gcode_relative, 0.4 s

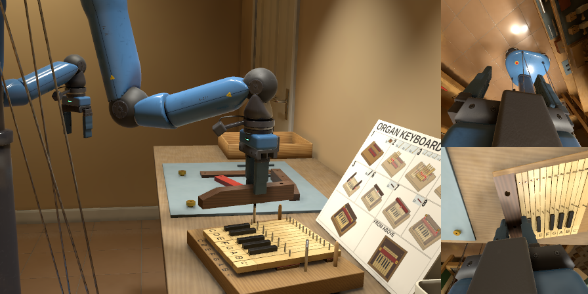R 190 -586 984, 0 0 -100, -55 -84 0, 29. L 344 216 985, 0 0 -100, 0 -100 0, 94. Base. Camera -713 -1118 1300, 80 56 -21, 58 -82 2

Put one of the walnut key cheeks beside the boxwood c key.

T1 G91 G1 X-0.5 Y-0.2 Z-9.1 A0.0 B0.0 C0.0 S0.3
